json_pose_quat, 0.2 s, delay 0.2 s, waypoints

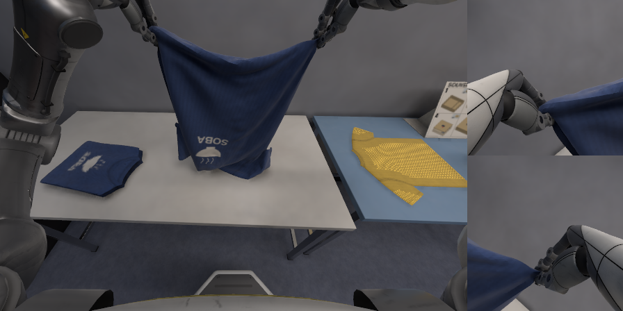R 620 -216 538, 48 11 -87, 85 18 49, 0, tips 16 38 135, 25 51 135, 7 56 138, -11 52 131. L 620 195 537, 48 -9 -87, -85 18 -48, 0, tips 18 -45 134, 26 -55 136, 6 -53 136, -11 -51 131. Base. Head 0 48. Camera 134 0 642, 67 0 -75, 0 -100 0
{"right": {"position": [0.620, -0.216, 0.538], "rotation": [0.159, 0.608, 0.752, 0.199], "gripper": 0.000, "thumb": [0.016, 0.038, 0.135], "index": [0.025, 0.051, 0.135], "middle": [0.007, 0.056, 0.138], "ring": [-0.011, 0.052, 0.131]}, "left": {"position": [0.620, 0.195, 0.537], "rotation": [0.160, -0.609, 0.753, -0.192], "gripper": 0.000, "thumb": [0.018, -0.045, 0.134], "index": [0.026, -0.055, 0.136], "middle": [0.006, -0.053, 0.136], "ring": [-0.011, -0.051, 0.131]}, "base": [0.000, 0.000, 0.000], "head": [-0.001, 0.839]}

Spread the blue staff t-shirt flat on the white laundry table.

{"right": {"position": [0.627, -0.216, 0.578], "rotation": [0.152, 0.611, 0.753, 0.190], "thumb": [0.022, 0.081, 0.113], "index": [0.018, 0.030, 0.124], "middle": [0.005, 0.040, 0.129]}, "left": {"position": [0.628, 0.196, 0.578], "rotation": [0.173, -0.606, 0.748, -0.210], "thumb": [0.023, -0.083, 0.113], "index": [0.018, -0.030, 0.124], "middle": [0.005, -0.039, 0.128]}, "base": [-0.001, 0.000, 0.000], "head": [-0.001, 0.832]}
